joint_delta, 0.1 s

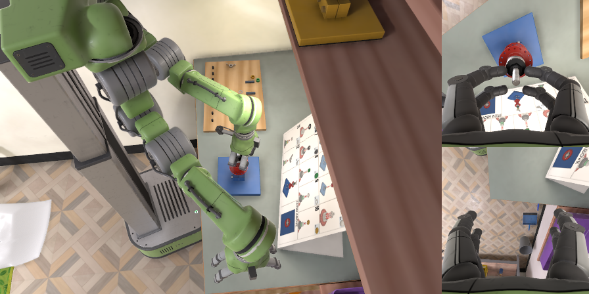R joints 75 -8 92 32 112 157 48, 192 -622 262, 0 0 -100, 98 -18 0, 126, tips 18 -74 147, 18 74 147, -18 74 147, -18 -74 147. L joints -62 25 53 18 39 -117 -35, 336 -293 152, 0 0 -100, 72 69 0, 25, tips 19 21 130, 18 -21 131, -18 -20 130, -18 20 130. Torso joints 778. Base. Camera 110 -768 1062, 16 51 -85, 92 -38 -5

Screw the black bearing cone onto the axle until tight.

L508488544454490521756500t500500500i500499500m500500500r500500500 B500500500
